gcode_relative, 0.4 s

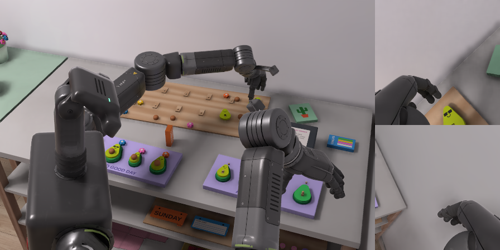R 519 -176 328, 0 0 -100, 100 0 0, 96, tips 15 -12 123, 21 106 124, 4 106 125, -13 107 122, -28 104 102. L 673 531 59, -1 0 -100, -66 -75 0, 69, tips 15 -5 125, 24 -88 126, 7 -89 125, -10 -40 66, -21 -39 60. Base. Camera 173 -760 1034, 14 76 -63, 98 -21 -3

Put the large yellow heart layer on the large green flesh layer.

T2 G91 G1 X0.5 Y0.6 Z-2.9 A0.0 B0.0 C0.0 S68.9
